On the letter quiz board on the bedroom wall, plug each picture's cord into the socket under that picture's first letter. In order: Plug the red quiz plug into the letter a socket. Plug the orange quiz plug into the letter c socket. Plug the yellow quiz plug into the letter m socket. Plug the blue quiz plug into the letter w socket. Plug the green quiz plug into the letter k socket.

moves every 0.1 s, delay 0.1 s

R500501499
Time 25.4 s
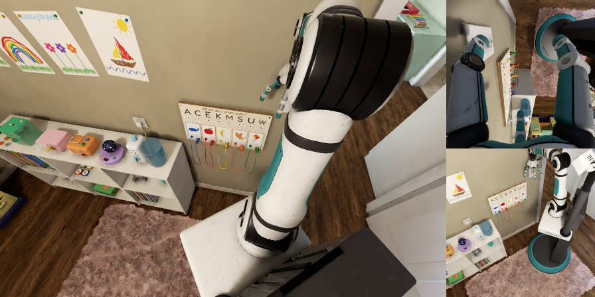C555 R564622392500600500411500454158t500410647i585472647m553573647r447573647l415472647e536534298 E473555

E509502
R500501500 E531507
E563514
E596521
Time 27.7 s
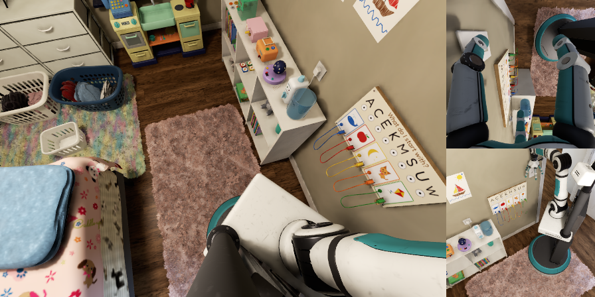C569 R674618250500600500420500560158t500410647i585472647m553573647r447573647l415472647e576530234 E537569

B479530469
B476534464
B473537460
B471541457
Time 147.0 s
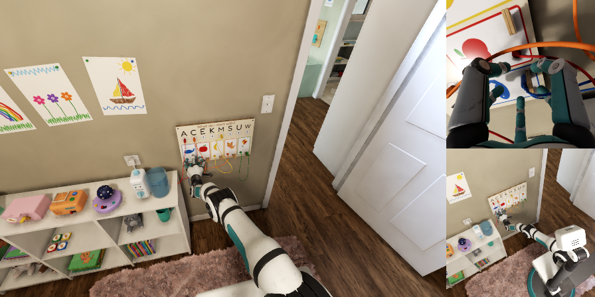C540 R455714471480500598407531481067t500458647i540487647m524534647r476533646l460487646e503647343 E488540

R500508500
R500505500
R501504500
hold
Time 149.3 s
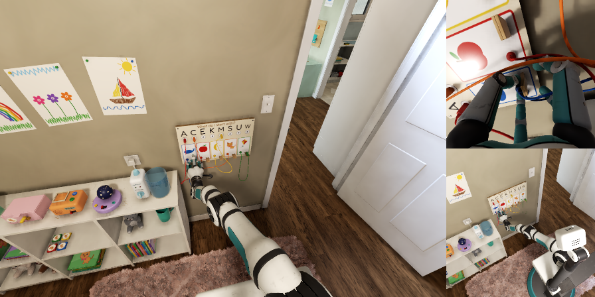C540 R455716471480500598407531481034t500488647i545486647m528538647r491513648l450484646e503651342 E488540

R499500499i495501500m497496500l505501500
R500498499r501498498
R500494500i495502500m497496500l504502500
R500489501i495502500m497496500l504502500
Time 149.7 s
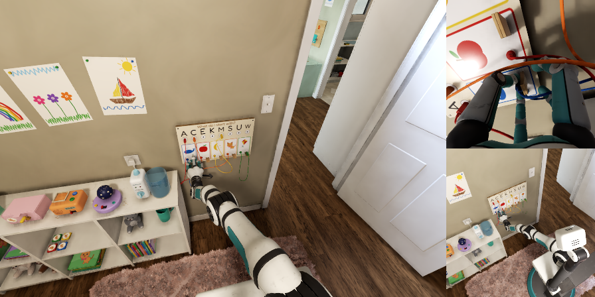C540 R455716471480500598407531481033t500485647i541486647m526535647r491512648l453484646e503650342 E488540

R500484501i495502500m497496500l504502500
R501483500i495501500m497496500l505501500
R501485500i495501500m497496500l505501500
R501489500i495501500m497496500l505501500
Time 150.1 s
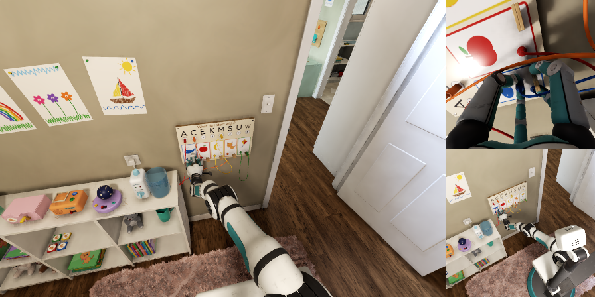C540 R455710471480500598407531481029t500485647i536488647m522531647r491513648l458486646e502642344 E488540

R501492500i495502500m497496500l504502500
R501495499i495502500m497496500l504502500
R500497499i495502500m497496500l504502500
R500498499i495502500m497496500l504501500
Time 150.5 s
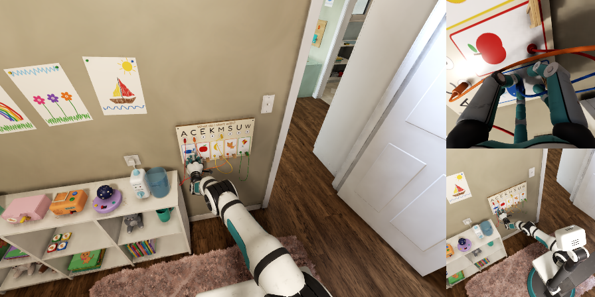C540 R455707471480500598407531481026t500485647i531490647m520527647r491513648l462488646e502637345 E488540

R501499499i495502500m497496500l504501500
R501499499i495502500m497496500l504501500
R501499499i495502500m497496500l504501500
R500498499i495502500m497496500l504501500
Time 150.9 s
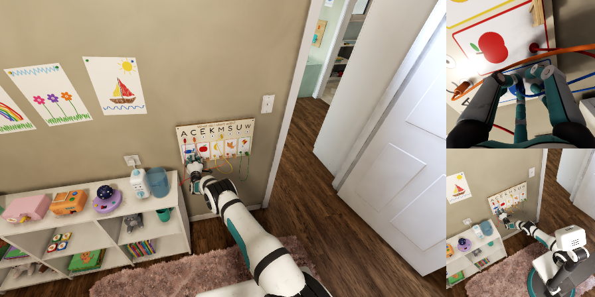C540 R455706470480500598407531481022t500485647i525492647m516522647r491513648l467489646e502636345 E488540

R500498499i495501500m497495500l504501500
R501498498i495501500m497495500l504502500
R501498498i495501500m496495500l504502500
Ri495502499m496495499l504502500
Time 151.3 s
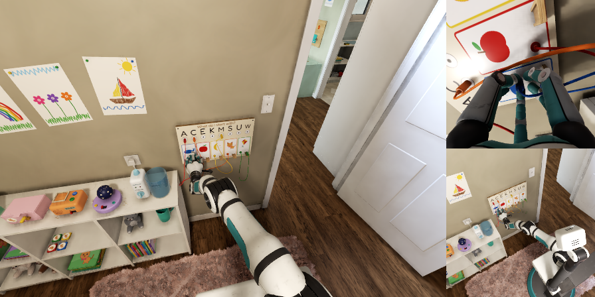C540 R455705470480500598407531481018t500485647i519494647m513517647r491513648l472491646e501635345 E488540

R501499499i495502499m496495499l505501500
R501499498i495502500m496495500l505501500
R501498498i496501500m497496500l505501500
R501499498i496501500m497496500l505502500
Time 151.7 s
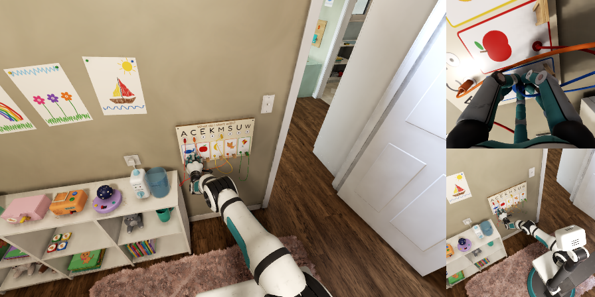C540 R455704469480500598407531481014t500485647i514496646m508511647r491513648l477492647e501633345 E488540

Ri495502500m500500499l505502500
Ri499500500m500500499l505502500
Rl505502500
Rl505502500
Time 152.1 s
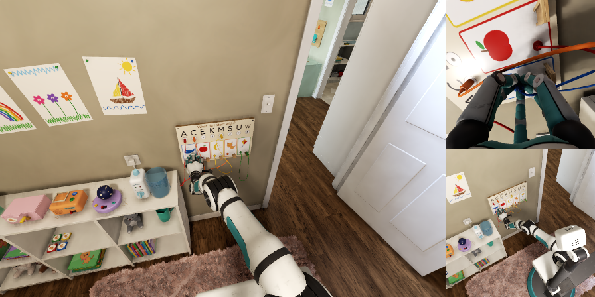C540 R455704469480500598407531481013t500485647i512496648m508511647r491513648l482494647e501633345 E488540

Ri498501499l501500499
Rt500508496i489504494m494492495r506491494l509503495
R501500499t500513493i481506489m490486490r511484489l516505490
R502500493t500516491i477507485m487482486r514480485l521506487
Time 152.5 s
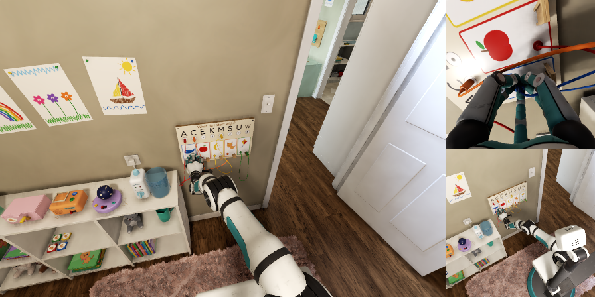C540 R455704469480500598407531481012t500486647i512496647m508511647r491512647l484495647e501633345 E488540

R503500486t500515491l520506487
R505500474t500515491
R508500465
R510500459
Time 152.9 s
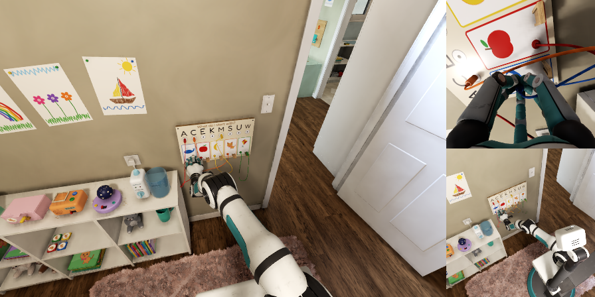C540 R456704463480500598407531480009t500487647i510497647m506509646r492511647l485495646e500627344 E488540

R512500459
R517497467
R525494478
R537490489
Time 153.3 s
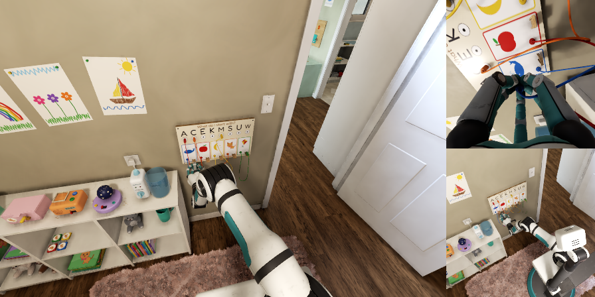C540 R462703447479501598407531480009t500487647i510497647m506509646r492511647l485495646e499615343 E488540

R546487498
R550485505
R550485508
R550485509
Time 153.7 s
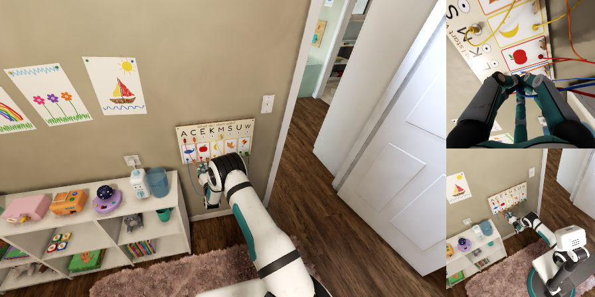C540 R479697445480500598407531480009t500487647i510497647m506509646r492511647l485495646e508606346 E488540

R549485509
R549485510
R549484510
R549484510
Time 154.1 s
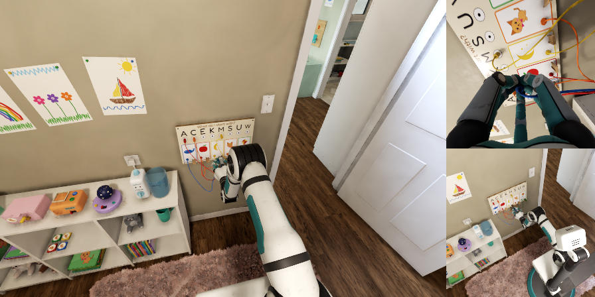C540 R500691449480500598407531480009t500487647i510497647m506509646r492511647l485495646e523599349 E488540

R549485509
R549485509
R549484510
R547484514
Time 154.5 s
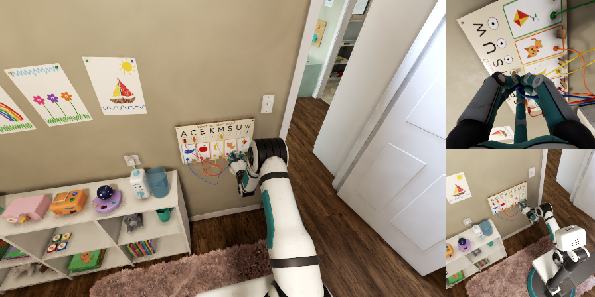C540 R519685453480500598407531480009t500487647i510497647m506509646r492511647l485495646e537594349 E488540

R545485520
R537487529
R529489538
R517492544
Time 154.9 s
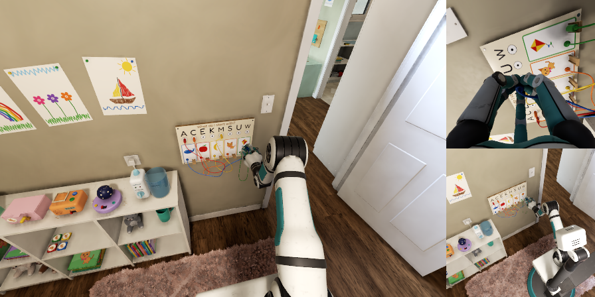C540 R540677462480500598407531480009t500487647i510497647m506509646r492511647l485495646e549592349 E488540

R508495545
R500497539
R497499530
R495500521
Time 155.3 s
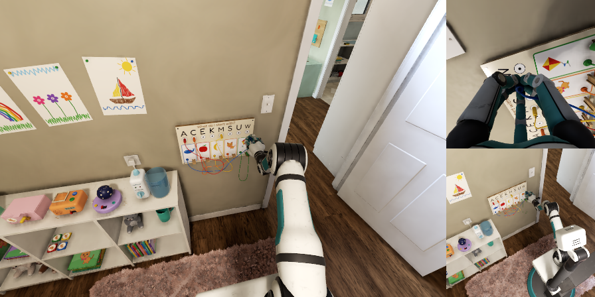C540 R545675481479500598407531480009t500487647i510497647m506509646r492511647l485495646e551601351 E488540

R496500514
R498501507
hold
hold
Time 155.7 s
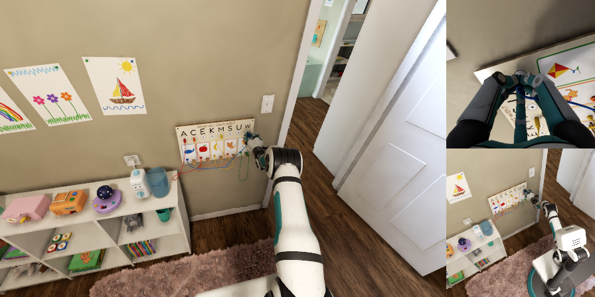C540 R544674488480500598407531481009t500487647i510497647m506509646r492511647l485495646e550607353 E488540

hold
R500500499
hold
R500500499
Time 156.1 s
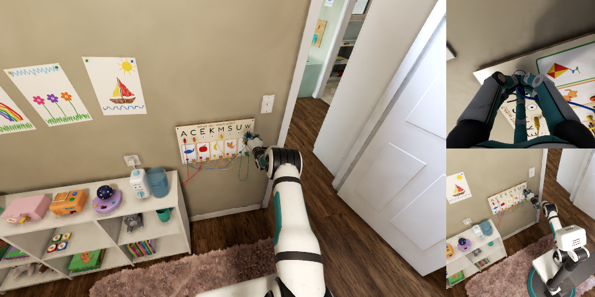C540 R544675488480500598407531481009t500487647i510497647m506509646r492511647l485495646e550607353 E488540

hold
R500500499
hold
R500500499
